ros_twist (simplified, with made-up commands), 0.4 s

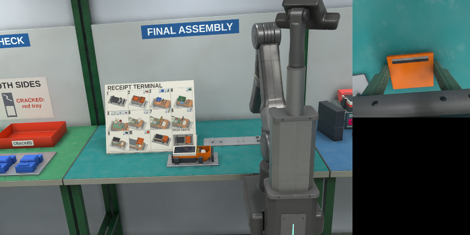R 389 -29 16, 0 0 -100, -100 9 0, 75. Base. Camera -1277 261 840, 93 8 -36, 6 -100 -7

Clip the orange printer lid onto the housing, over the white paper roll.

twist: {linear: {x: 0.001, y: 0.002, z: 0.016}, angular: {x: 0.00, y: 0.00, z: 0.00}}
gripper: {position: 0.066}
cmd_vel: {linear: {x: 0.000, y: 0.000}, angular: {z: 0.000}}
